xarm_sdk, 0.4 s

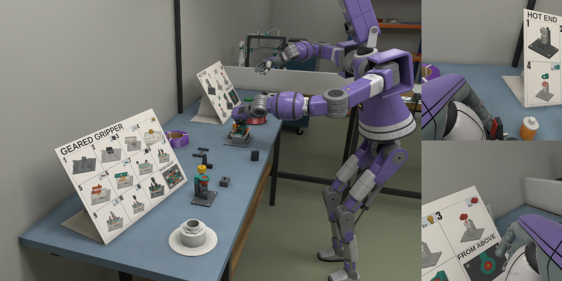R 497 -371 226, 66 24 -71, 34 -94 0, 30, tips 16 16 107, 16 78 108, 6 44 74, -10 40 66. L 636 71 104, -21 -66 -72, -94 35 -5, 5, tips 16 -32 124, 16 -59 125, 7 -45 62, -10 -43 56. Base. Camera 845 1620 657, -4 -92 -39, -100 4 0
right.set_servo_cartesian([497.3, -370.6, 226.1, -179.8, -45.0, 20.0])
right.set_gripper_position(263)
right.move_thumb(15.7, 16.2, 106.8)
right.move_index(16.0, 77.8, 107.7)
right.move_middle(6.4, 43.9, 74.1)
right.move_ring(-9.8, 40.4, 65.8)
left.set_servo_cartesian([635.9, 71.0, 103.8, -175.8, -43.8, -113.4])
left.set_gripper_position(43)
left.move_thumb(16.0, -32.1, 124.1)
left.move_index(15.6, -59.3, 125.4)
left.move_middle(6.8, -44.6, 62.5)
left.move_ring(-10.0, -43.4, 56.1)
base.move(0.0, 0.0, 0.0)

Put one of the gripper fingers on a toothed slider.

right.set_servo_cartesian([497.1, -370.3, 225.8, -179.8, -45.0, 20.0])
right.move_thumb(15.6, 15.9, 106.6)
right.move_index(15.7, 78.3, 107.0)
right.move_middle(6.5, 43.9, 74.2)
right.move_ring(-9.8, 40.0, 65.1)
left.set_servo_cartesian([635.8, 71.1, 101.1, -176.4, -43.5, -113.4])
left.set_gripper_position(0)
left.move_thumb(17.4, -43.8, 120.5)
left.move_index(17.5, -47.6, 121.6)
left.move_middle(6.7, -44.7, 63.3)
left.move_ring(-9.9, -43.5, 56.1)
base.move(0.0, -0.1, 0.0)
